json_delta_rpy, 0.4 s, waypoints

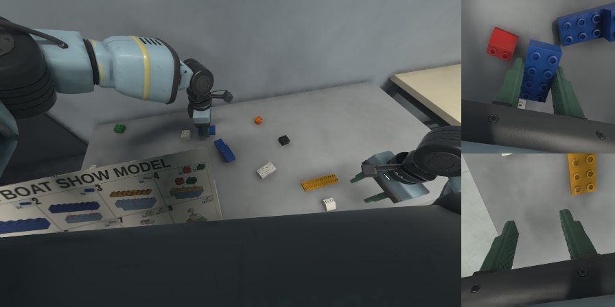R 310 -403 62, 0 -1 -100, 98 19 0, 50. L 574 58 58, 1 0 -100, -100 4 -1, 31. Base. Head -4 58. Camera 188 -5 501, 53 -4 -85, -7 -100 0

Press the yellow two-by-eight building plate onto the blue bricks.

{"right": {"position": {"x": 7.5, "y": 8.1, "z": 0.9}}, "left": {"position": {"x": -3.5, "y": -3.3, "z": 1.1}, "rotation": {"roll": 0.0, "pitch": 0.0, "yaw": -4.0}, "grip": 0.00}, "base": {"forward": 0.3, "left": -1.0, "turn_left": -0.1}, "head": {"pan": -0.1, "tilt": -0.1}}
